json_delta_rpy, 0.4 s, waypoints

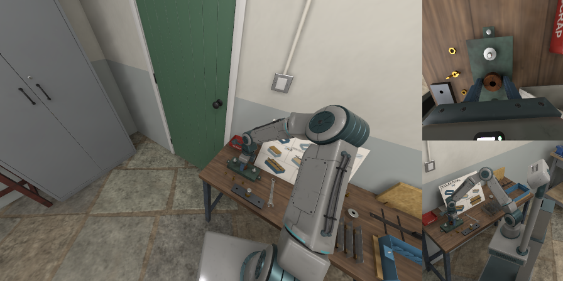R 547 75 38, 0 0 -100, 91 -41 0, 48. Base. Camera 5 166 711, 72 14 -67, 19 -98 0

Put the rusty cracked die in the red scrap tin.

{"arm": {"position": {"x": 0.0, "y": 0.1, "z": 5.4}, "grip": 0.27}}
